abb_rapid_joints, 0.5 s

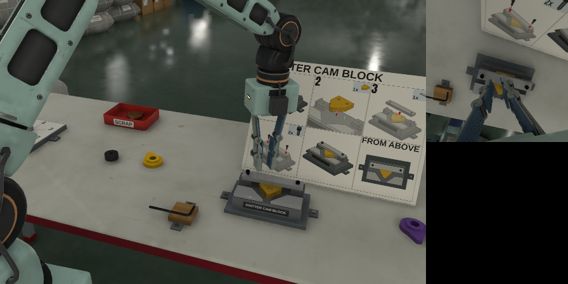R joints 17 38 -27 86 17 61 -73, 484 -317 107, -1 -1 -100, 44 -90 1, 19. Torso joints 287. Base. Camera -229 -340 530, 86 17 -48, 21 -98 3
MoveAbsJ [16.5,37.7,-26.7,85.6,17.2,61.0,-72.6], vmax, fine, tool0;
g_MoveTo 18.9;
Set_torso [286.9];
Set_base [0.0,0.0,0.0];

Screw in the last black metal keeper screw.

MoveAbsJ [21.5,34.9,-14.1,90.7,9.2,55.7,-119.8], vmax, fine, tool0;
Set_base [-0.1,0.1,0.0];
